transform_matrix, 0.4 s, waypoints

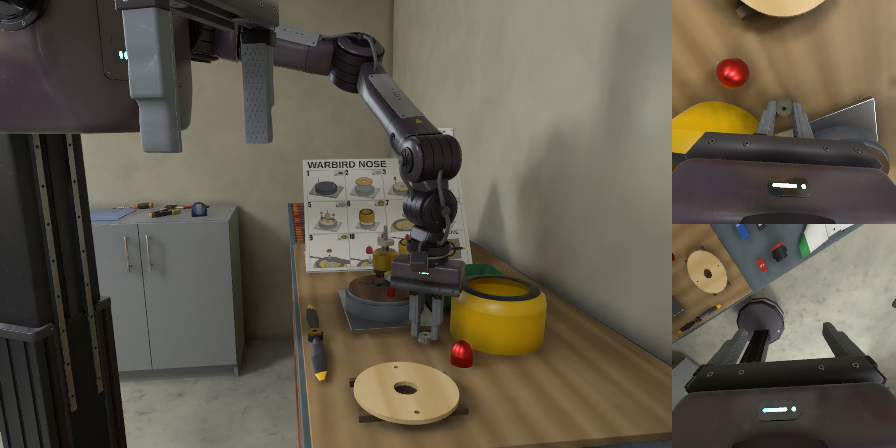R 419 -293 370, 0 0 -100, 0 -100 0, 110. L 516 155 35, 0 1 -100, -99 13 0, 22. Base. Camera 592 -578 374, -29 93 -21, 95 30 -1
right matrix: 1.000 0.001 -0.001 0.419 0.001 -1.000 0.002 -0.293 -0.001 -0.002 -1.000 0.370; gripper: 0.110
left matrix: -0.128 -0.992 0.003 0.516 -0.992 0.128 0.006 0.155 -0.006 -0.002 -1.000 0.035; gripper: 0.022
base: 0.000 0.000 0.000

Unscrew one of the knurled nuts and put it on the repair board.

right matrix: 1.000 0.001 -0.001 0.421 0.001 -1.000 0.001 -0.293 -0.001 -0.001 -1.000 0.370
left matrix: -0.128 -0.992 -0.002 0.516 -0.992 0.128 0.000 0.155 0.001 0.002 -1.000 0.031; gripper: 0.037
